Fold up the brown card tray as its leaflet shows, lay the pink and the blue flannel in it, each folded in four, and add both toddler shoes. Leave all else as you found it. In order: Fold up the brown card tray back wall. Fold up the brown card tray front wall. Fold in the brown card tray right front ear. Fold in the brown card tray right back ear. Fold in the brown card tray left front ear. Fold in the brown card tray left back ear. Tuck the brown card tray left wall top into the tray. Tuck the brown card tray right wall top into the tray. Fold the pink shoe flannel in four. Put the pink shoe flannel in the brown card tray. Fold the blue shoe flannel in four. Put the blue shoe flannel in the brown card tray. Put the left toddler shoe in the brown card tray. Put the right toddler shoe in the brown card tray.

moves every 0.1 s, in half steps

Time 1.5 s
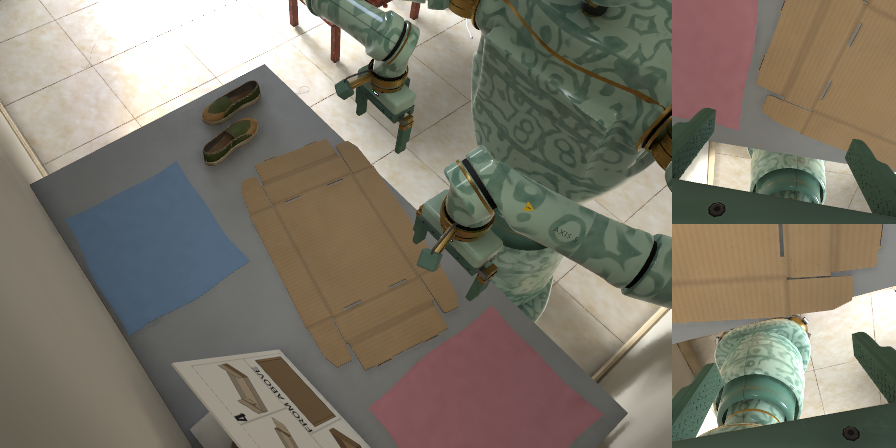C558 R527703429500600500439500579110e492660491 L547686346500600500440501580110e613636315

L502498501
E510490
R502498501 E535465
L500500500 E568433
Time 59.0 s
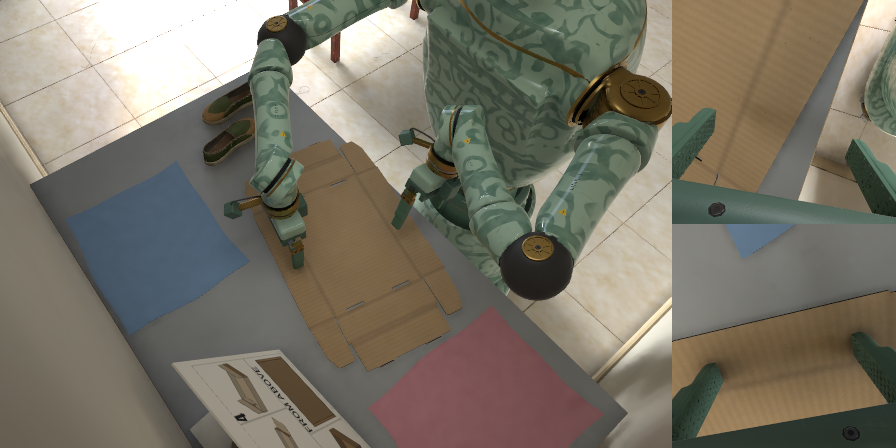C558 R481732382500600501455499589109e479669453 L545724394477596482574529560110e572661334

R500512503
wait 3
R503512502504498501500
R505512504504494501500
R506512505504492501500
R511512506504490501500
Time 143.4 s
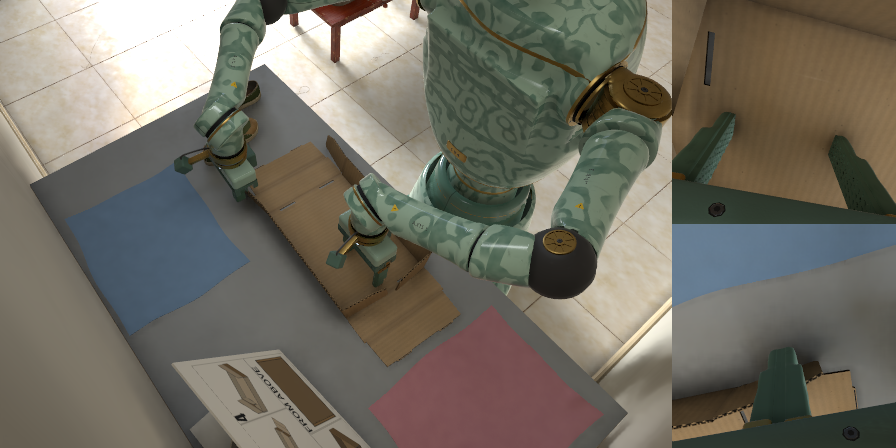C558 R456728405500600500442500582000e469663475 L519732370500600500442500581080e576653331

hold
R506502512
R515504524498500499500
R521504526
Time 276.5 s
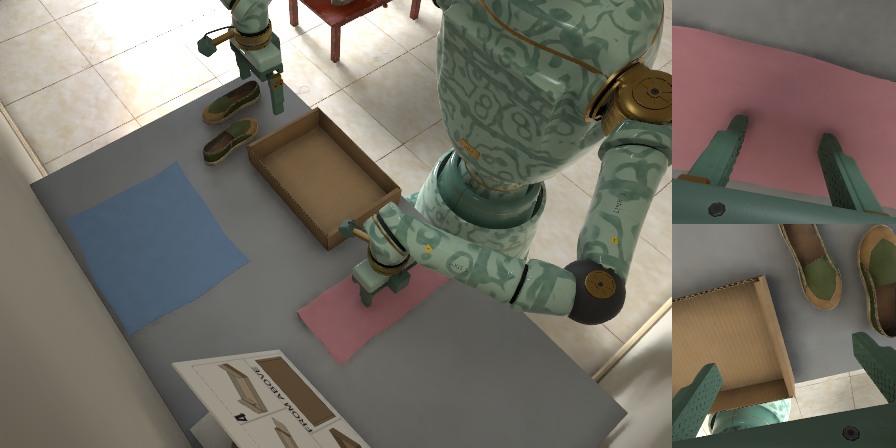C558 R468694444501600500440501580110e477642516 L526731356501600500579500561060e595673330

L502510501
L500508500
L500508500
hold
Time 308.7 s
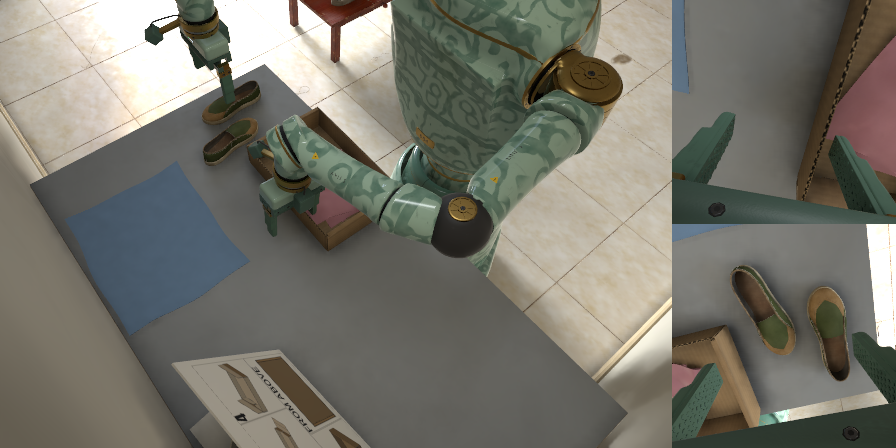C558 R443694451501600501440500580110e453642522 L484721388494600496580507560080e548661350

L500510500e500516503
L500518500
L500522500
L499524502
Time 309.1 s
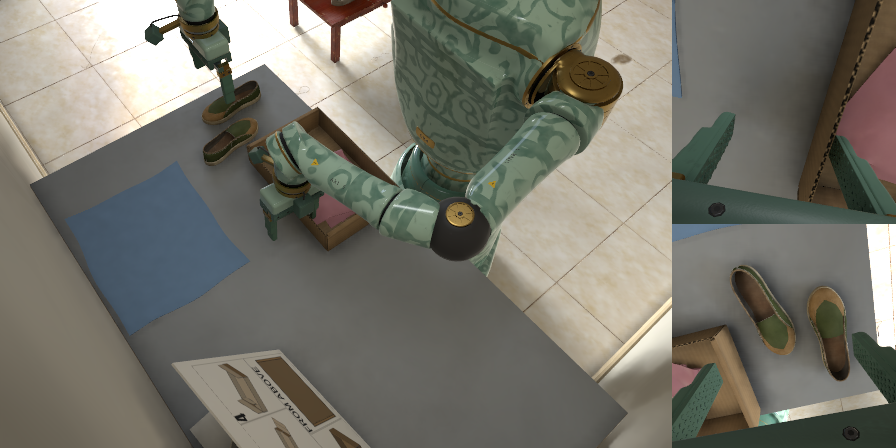C558 R443694451501600501440500580110e454642522 L484725388494600496580507560080e548664350

L499524502
L500520500
L500514500
L500506500
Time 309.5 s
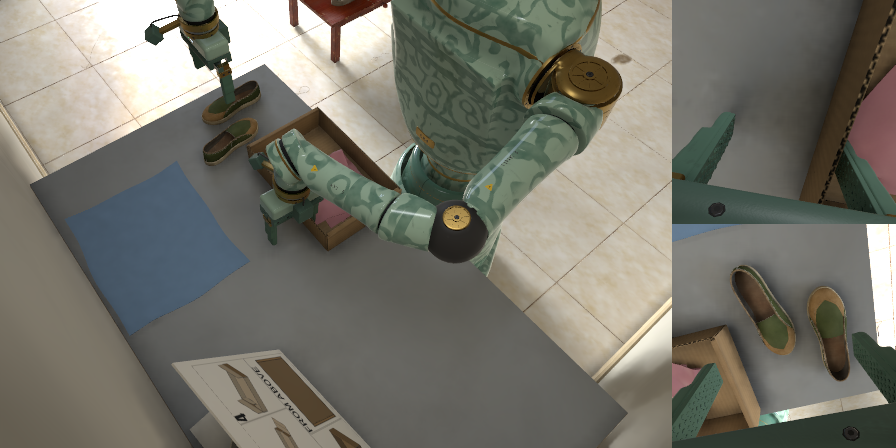C558 R443694451501600501440500580110e454642522 L483729388494600496580507560080e548667351

hold
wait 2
L502500501
L502504501
L500506500
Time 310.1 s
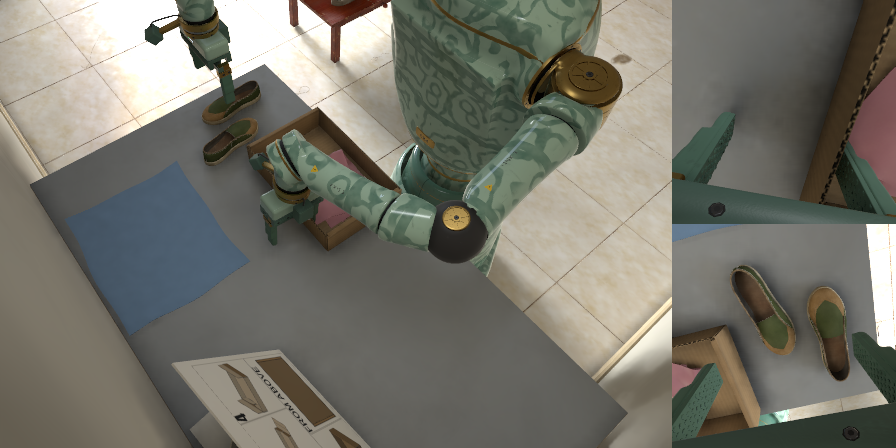C558 R443694451501600501440500580110e454642522 L483730388494600496580507560080e548668351

hold
L500502500
hold
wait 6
L503500500
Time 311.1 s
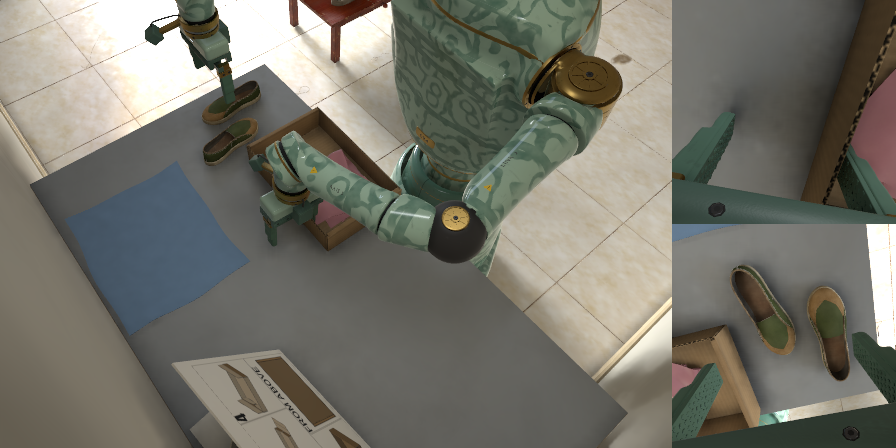C558 R443694451501600501440500580110e454642522 L483730388495600496580507560080e548668351

L504500501
L507502500
L509502502
L510502500
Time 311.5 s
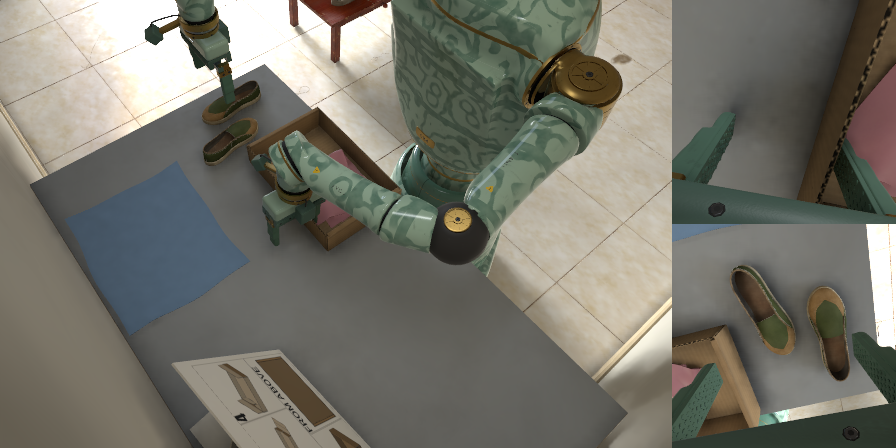C558 R443694451501600501440500580110e453642522 L485730388494600496580507560080e549668350

L510502500
L512502501
L513502500
L513502500
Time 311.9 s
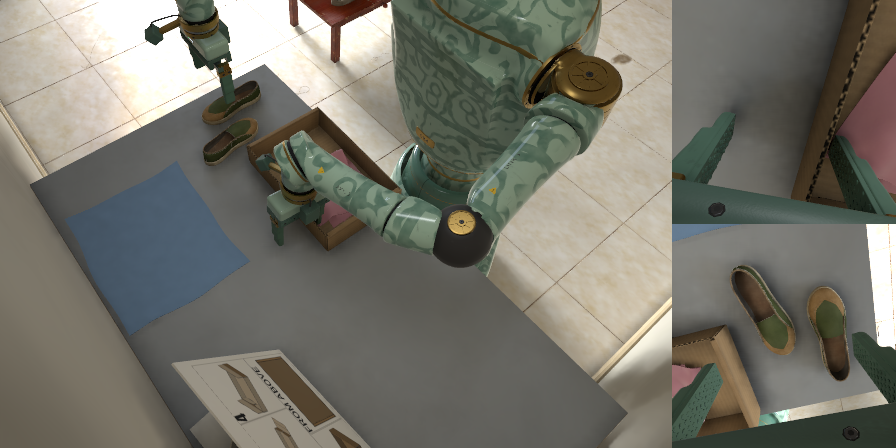C558 R443694451501600501440500580110e454642522 L487730388494600496580507560080e550668349

L510502500
L510502500
L512502501
L512502501
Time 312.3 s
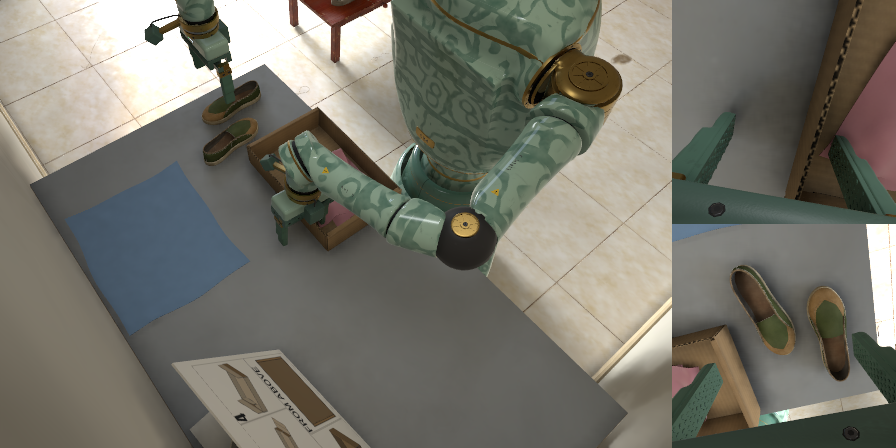C558 R443694451501600501440500580110e454642522 L489730389494600496580507560080e551668348

L512502501
L511502499
L511502499
L512502501
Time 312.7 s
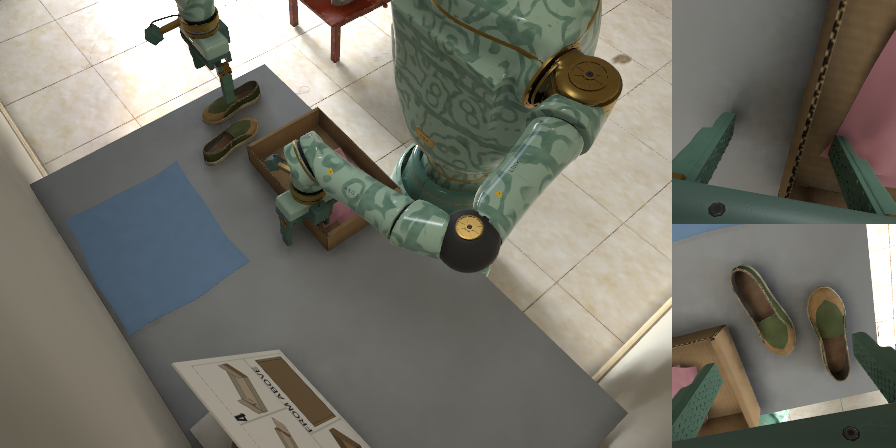C558 R443694451501600501440500580110e454642522 L491730388494600496580507560080e552668347

L512502501
L510500500
L507502500
L506502499
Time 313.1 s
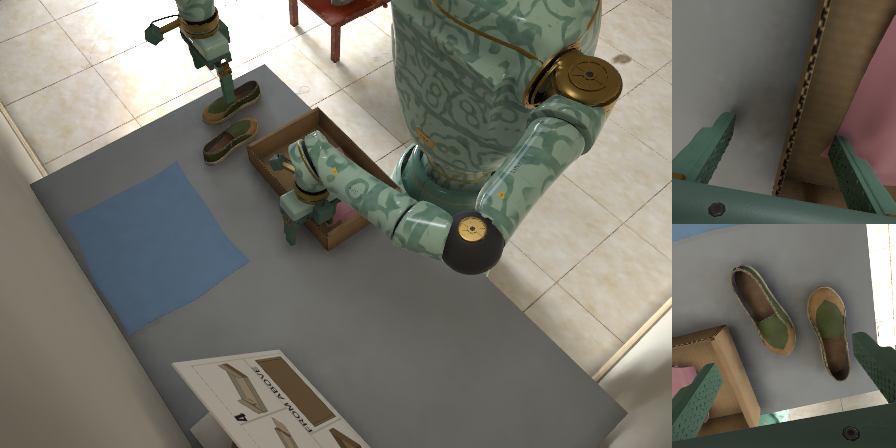C558 R443694451501600501440500580110e454642522 L492730389494600496580507560080e553667346

hold
hold
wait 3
L504502501
L506500502
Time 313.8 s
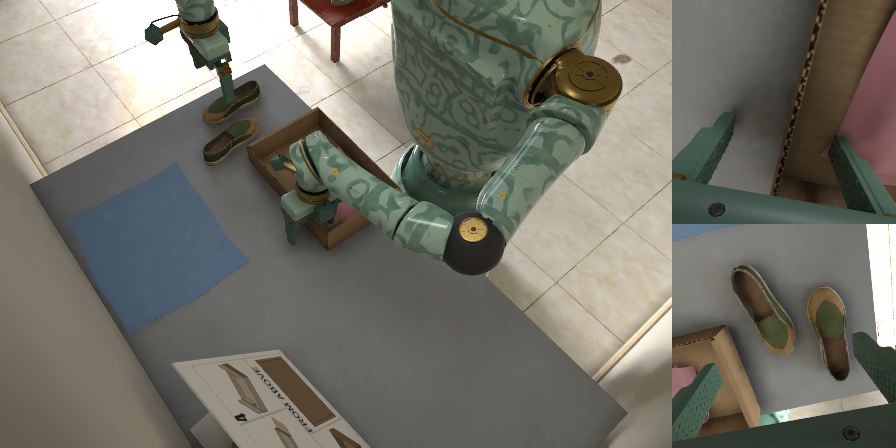C558 R443694451501600501440500580110e454642522 L493730389494600496580507560080e554667346

L508500503
L508502503
L509502502
L510502503
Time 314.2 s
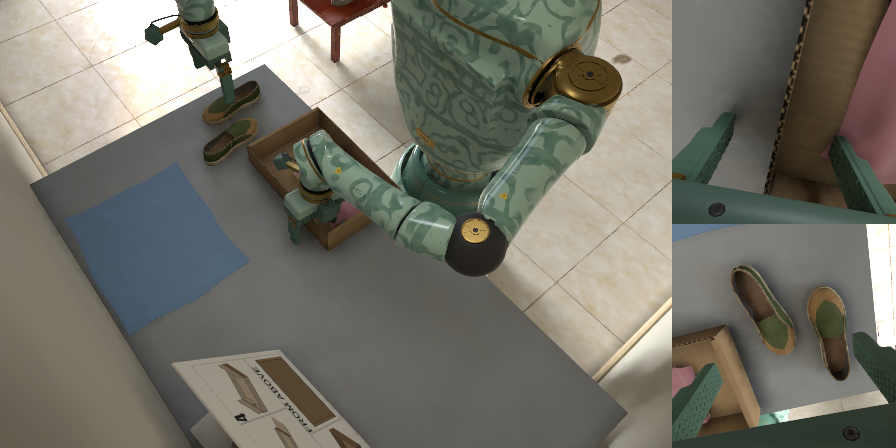C558 R443694451501600501440500580110e454642522 L494730389494600496580507560080e554667346

L510502503
L510502503
L509500502
L508502503
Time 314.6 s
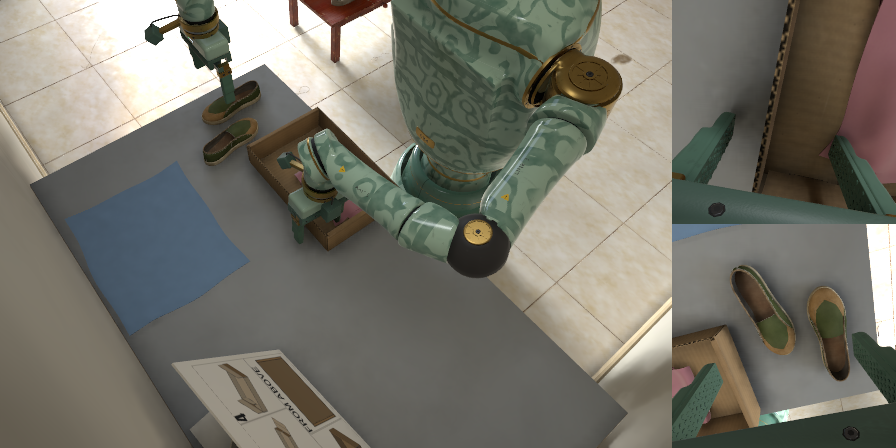C558 R443694451501600501440500580110e454642522 L496730390494600496580507560080e555667345

L508502503
L509500502
L509502502
hold
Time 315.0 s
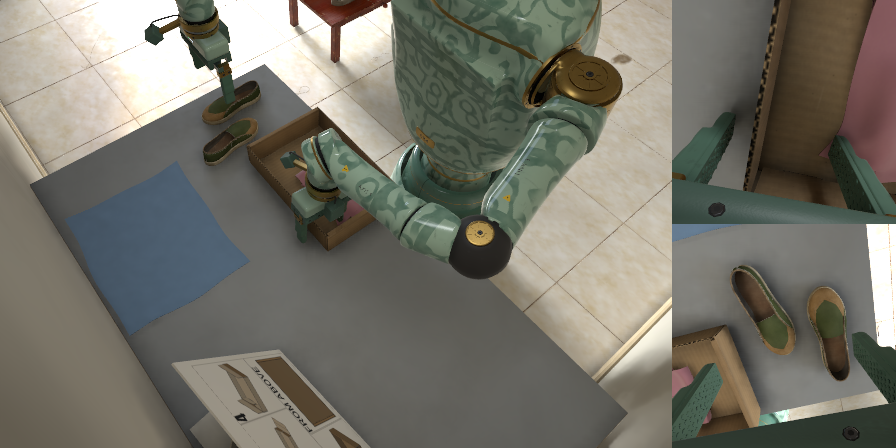C558 R443694451501600501440500580110e454642522 L498730390494600496580507560079e556667344

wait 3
L500500500
L497500498
L495502496
L491500495
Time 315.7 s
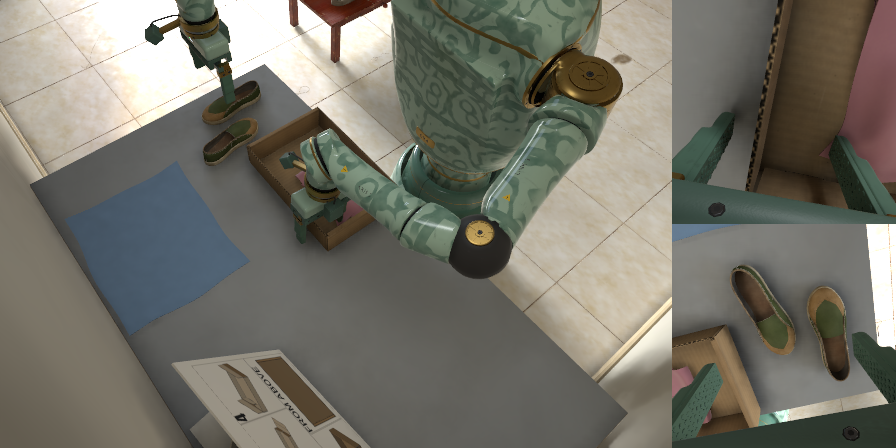C558 R444694451501600501440500580110e454642522 L497730390495600496580506560080e556667345

L488500493
L488500493
L490500493
L489500491
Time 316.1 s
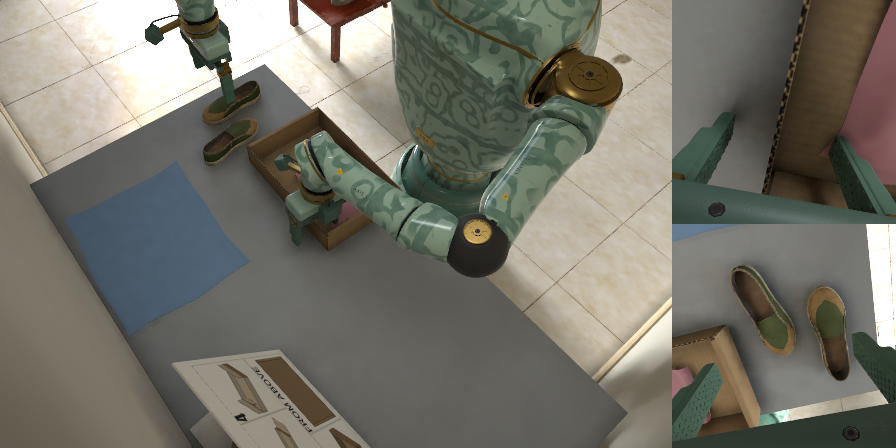C558 R444694451501600501440500580110e454642522 L495730388495600496580506560080e555667345

L489500491
L489500494
L489500494
L489500494
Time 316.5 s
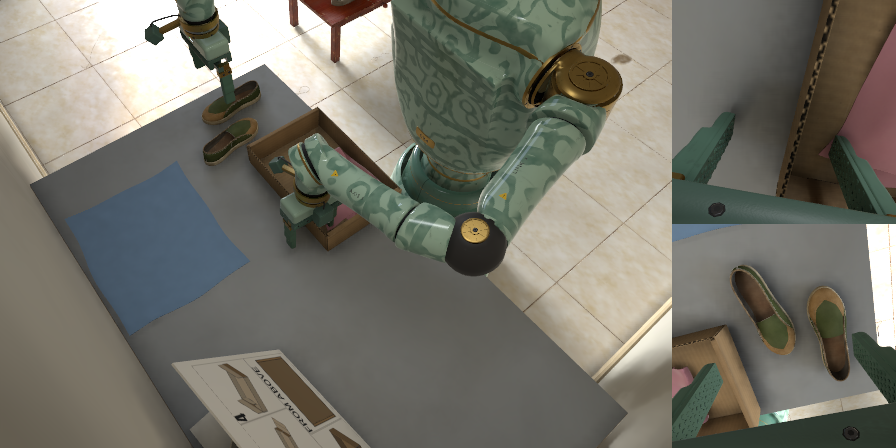C558 R443694451501600501440500580110e454642522 L492730387495600496580506560080e554667346

L490500493
L494500495
L497500498
L498500499
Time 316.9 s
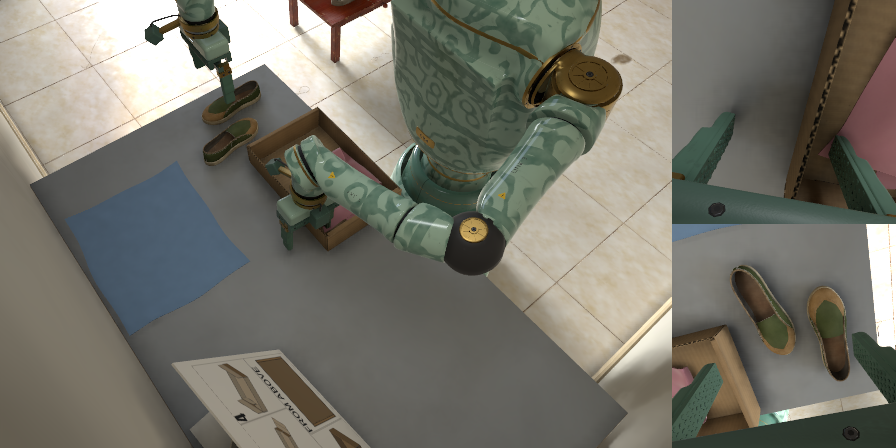C558 R443694451501600501440500580110e454642522 L491730386495600496580507560080e554667346

hold
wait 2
L500492500
L502480501
L502460501
